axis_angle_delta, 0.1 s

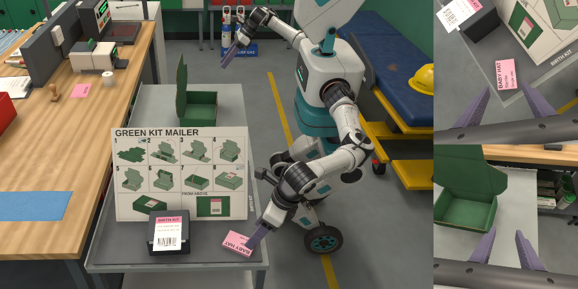R 474 -168 978, 57 9 -82, 2 -100 -9, 45. L 397 725 888, 33 -8 -94, -42 -91 -7, 74. Base. Camera 506 1312 1691, 0 -78 -63, -100 0 0

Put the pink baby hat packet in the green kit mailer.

right position: -0.1 0.0 0.1; rotation: -0.12 -0.99 0.07 0.1
left position: -0.2 0.0 0.1; rotation: 0.19 -0.92 0.35 0.1
base: 2.2 0.0 -2.0
